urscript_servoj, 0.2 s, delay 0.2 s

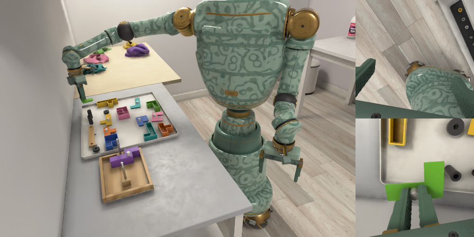R joints 45 83 -48 57 -115 91 150, 364 -707 858, 1 0 -100, 42 91 0, 11. L joints 12 -4 6 105 47 -137 45, 401 254 710, 0 0 -100, 0 -100 0, 110. Torso joints 291. Base. Camera 1163 279 1373, -75 -42 -51, -45 89 -7
servoj([0.7869, 1.4489, -0.8452, 1.0026, -2.0052, 1.5824, 2.6142]) # right
rq_move(228) # right
servoj([0.2022, -0.0692, 0.0974, 1.8391, 0.8269, -2.3906, 0.7856]) # left
rq_move(0) # left
set_torso([0.291])
set_base([0.000, 0.000, 0.0000])

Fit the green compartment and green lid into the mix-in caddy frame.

servoj([0.6855, 1.7353, -0.9787, 1.3979, -1.7233, 1.3682, 2.3209]) # right
rq_move(254) # right
servoj([0.2027, -0.0699, 0.0983, 1.8402, 0.8277, -2.3927, 0.7860]) # left
set_base([0.000, 0.000, 0.0001])
